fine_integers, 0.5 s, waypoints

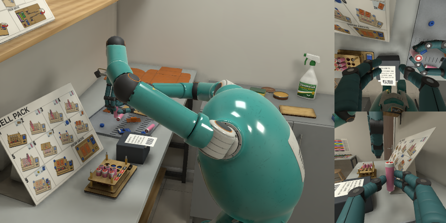R 515 -73 142, 30 95 -6, 95 -29 5, 13, tips 0 -16 145, 12 15 146, -12 14 147. L 501 0 200, -1 8 -100, -8 -99 -8, 37, tips 0 27 146, 12 -27 146, -12 -27 147. Base. Camera 28 1426 858, 17 -90 -41, -98 -21 6
51541,-7301,14200,-14619,-11352,-14260,1338,0,-1572,14507,1152,1504,14614,-1151,1447,14656,50134,9,19970,-30585,1196,204,3683,0,2727,14554,1151,-2659,14632,-1152,-2672,14681,0,0,0

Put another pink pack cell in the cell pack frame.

50775,-6858,14629,-14180,-10531,-14415,12,0,-603,14156,1152,766,14372,-1151,708,14419,50976,-6609,20658,-30599,1296,23,3744,0,2749,14510,1152,-2671,14626,-1152,-2709,14698,7,14,0
